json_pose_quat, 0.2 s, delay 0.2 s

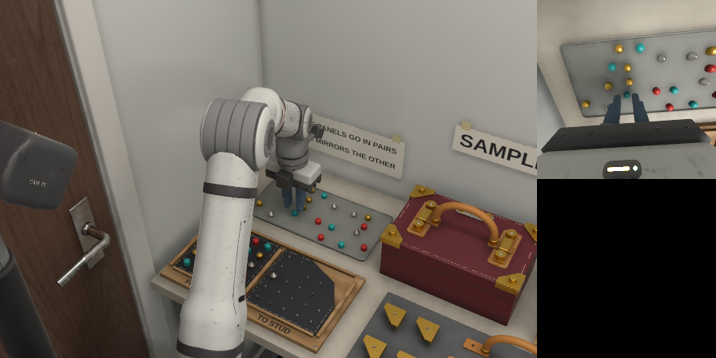R 601 149 836, 0 0 -100, -4 -100 0, 20. Camera -344 -394 1849, 64 41 -65, 50 -86 -5
{"arm": {"position": [0.601, 0.149, 0.836], "rotation": [0.000, 1.000, -0.022, -0.001], "gripper": 0.020}}

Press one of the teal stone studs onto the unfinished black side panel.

{"arm": {"position": [0.600, 0.148, 0.822]}}
